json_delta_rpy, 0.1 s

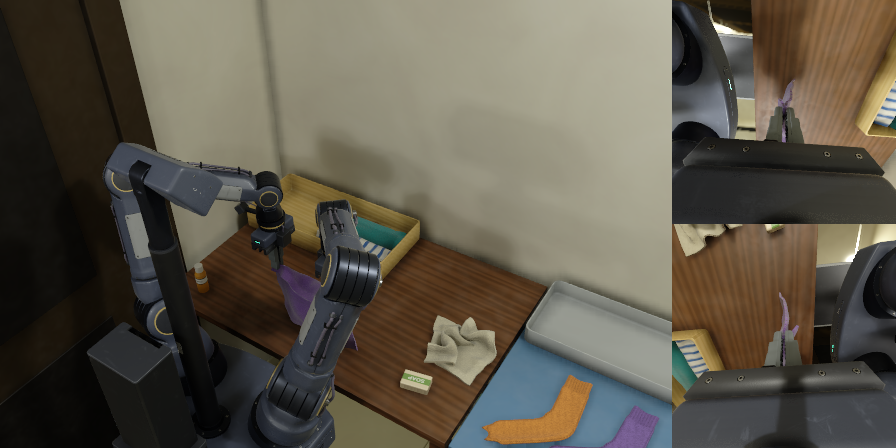R 341 -108 222, 0 0 -100, -100 1 0, 4. L 341 81 221, -1 -1 -100, 100 0 -1, 4. Base. Camera -607 -828 1376, 62 47 -63, 57 -82 -5

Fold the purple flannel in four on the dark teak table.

{"right": {"position": {"x": 1.2, "y": 6.9, "z": 4.8}, "grip": 0.00}, "left": {"position": {"x": 0.7, "y": 8.4, "z": 4.7}, "rotation": {"roll": 0.2, "pitch": 0.0, "yaw": 0.2}, "grip": 0.03}}
